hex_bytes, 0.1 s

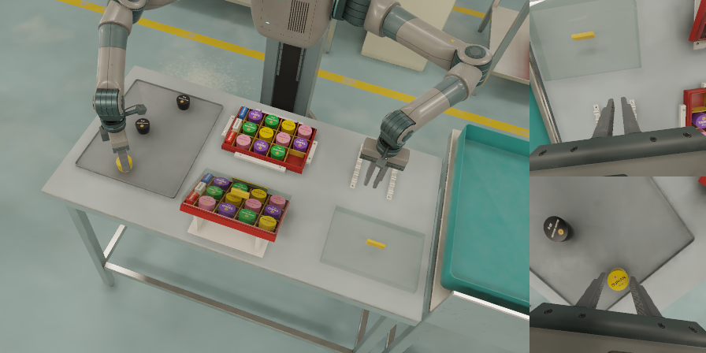R -347 1235 912, 0 100 0, 36 0 -93, 56. L 429 1175 830, 0 100 0, -95 0 31, 17. Base. Camera 1277, 7 81 58, 100 -8 0

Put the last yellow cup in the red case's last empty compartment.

800800800800800800961800800800800800800DE3800800800
